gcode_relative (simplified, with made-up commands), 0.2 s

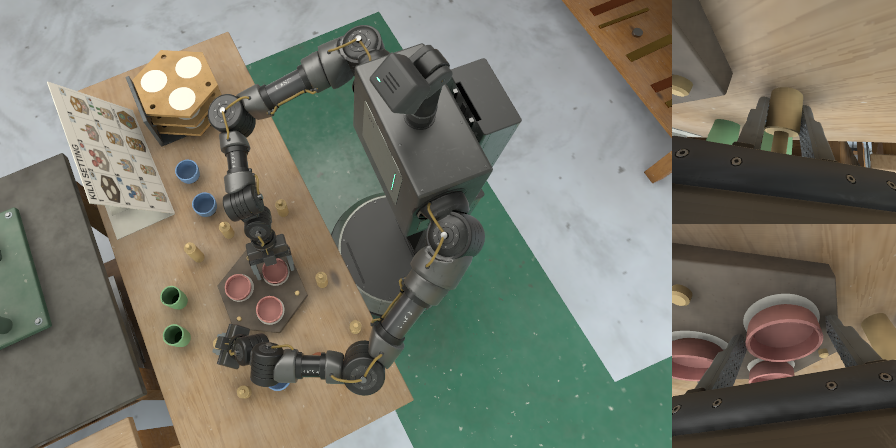R 478 74 43, 4 42 -91, -100 9 0, 89. L 697 213 20, 50 -36 -79, 58 82 0, 33. Base. Camera 420 487 1495, -11 -31 -94, -93 37 -2

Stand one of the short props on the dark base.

T1 G91 G1 X0.2 Y0.1 Z12.3
T2 G91 G1 X0.0 Y0.0 Z0.4 A0.0 B0.0 C0.0 S0.0
